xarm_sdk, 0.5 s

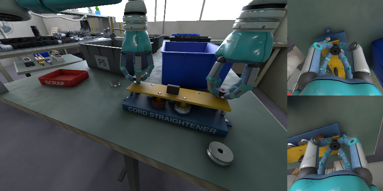R 443 -64 81, 0 1 -100, -88 -47 0, 21, tips 0 -18 122, 17 0 122, 0 16 122, -17 0 122. L 444 166 81, -1 -1 -100, 87 50 -1, 21, tips 0 17 122, 17 0 122, 0 -17 122, -17 0 122. Base. Head 22 32. Camera 161 33 212, 78 31 -54, 37 -93 0
right.set_servo_cartesian([442.8, -64.2, 81.4, -180.0, 0.4, -61.9])
right.set_gripper_position(139)
right.move_thumb(0.0, -17.7, 121.7)
right.move_index(17.3, 0.0, 122.0)
right.move_middle(0.0, 16.4, 122.2)
right.move_ring(-16.8, 0.0, 122.1)
left.set_servo_cartesian([444.0, 166.1, 80.8, -179.2, 0.3, 120.1])
left.set_gripper_position(139)
left.move_thumb(0.0, 17.3, 122.4)
left.move_index(16.8, 0.0, 122.1)
left.move_middle(0.0, -16.8, 122.2)
left.move_ring(-17.3, 0.0, 122.1)
base.move(0.0, 0.0, 0.0)
head.move(21.7, 32.4)

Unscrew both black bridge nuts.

right.set_servo_cartesian([443.8, -64.5, 83.0, -179.7, 0.3, -24.0])
right.set_gripper_position(40)
right.move_thumb(0.0, 3.6, 108.4)
right.move_index(-13.0, 0.0, 100.3)
right.move_middle(0.0, -14.6, 100.3)
right.move_ring(14.0, 0.0, 100.0)
left.set_servo_cartesian([444.8, 165.9, 81.5, -179.2, 0.2, 158.1])
left.set_gripper_position(41)
left.move_thumb(0.0, -5.6, 108.5)
left.move_index(-13.2, -1.0, 101.1)
left.move_middle(0.0, 14.2, 100.2)
left.move_ring(12.6, -1.0, 101.1)
base.move(-0.1, 0.0, 0.0)
